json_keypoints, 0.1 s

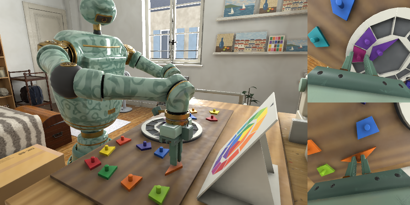R 614 -258 833, 0 -1 -100, 14 99 -1, 15. L 458 75 840, 0 0 -100, 42 -91 0, 32. Base. Camera 782 -724 1143, -44 86 -26, 89 46 -1
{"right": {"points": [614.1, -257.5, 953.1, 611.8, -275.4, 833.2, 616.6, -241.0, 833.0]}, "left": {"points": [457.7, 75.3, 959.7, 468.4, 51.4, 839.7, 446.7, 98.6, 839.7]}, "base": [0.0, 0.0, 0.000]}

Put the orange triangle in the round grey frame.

{"right": {"points": [614.2, -257.3, 953.3, 612.9, -267.9, 833.4, 615.7, -248.1, 833.3]}, "left": {"points": [457.5, 75.4, 959.7, 469.2, 50.0, 839.8, 446.0, 100.1, 839.7]}}
